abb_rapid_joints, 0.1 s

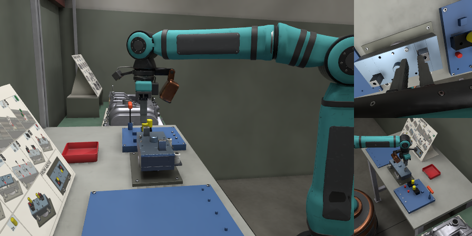R joints 11 -3 96 0 87 159, 615 -104 1031, 0 -1 -100, 18 -98 1, 18. Camera 450 753 1241, 7 -97 -23, -100 -8 3
MoveAbsJ [10.6,-3.3,95.8,-0.3,87.2,159.3], vmax, fine, tool0;
g_MoveTo 18.4;

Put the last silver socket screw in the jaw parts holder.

MoveAbsJ [9.1,-2.8,97.2,-0.1,85.6,169.2], vmax, fine, tool0;
g_MoveTo 18.0;
